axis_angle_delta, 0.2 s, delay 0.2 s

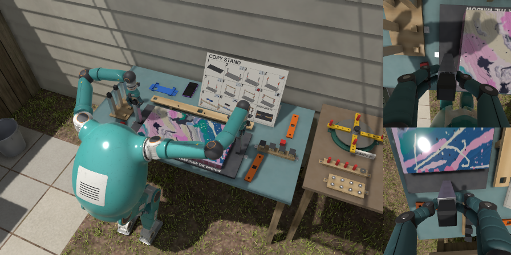R 422 -593 893, 2 1 -100, 100 -1 2, 24, tips 0 -21 145, 12 20 146, -12 20 146. L 424 100 889, 0 3 -100, 0 -100 -3, 24, tips 0 21 145, 12 -20 146, -12 -20 146. Base. Camera -768 -876 2346, 59 29 -75, 40 -92 -4

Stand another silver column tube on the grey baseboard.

right position: 0.0 0.0 -0.6; gripper: 0.9; thumb: 0.0 2.5 -1.1; index: 0.0 -2.0 -0.7; middle: 0.0 -2.0 -0.7
left position: -0.1 0.0 -0.5; rotation: -0.51 -0.81 0.27 0.1; gripper: 0.9; thumb: 0.0 -2.7 -1.3; index: 0.0 2.1 -0.8; middle: 0.0 2.1 -0.8
base: 0.0 0.0 0.0
